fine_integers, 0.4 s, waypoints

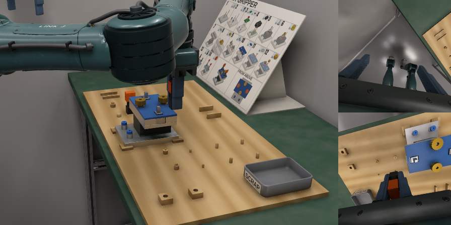R 408 -399 136, 0 0 -100, 58 82 0, 17. L 489 169 255, 0 0 -100, 0 -100 0, 110. Base. Camera -305 -877 484, 75 52 -40, 57 -82 1
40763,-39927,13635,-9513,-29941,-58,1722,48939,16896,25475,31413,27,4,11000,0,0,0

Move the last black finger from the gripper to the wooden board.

39742,-42524,5394,-9521,-29967,-8,1021,48946,16924,25465,31415,29,3,11000,-11,0,0
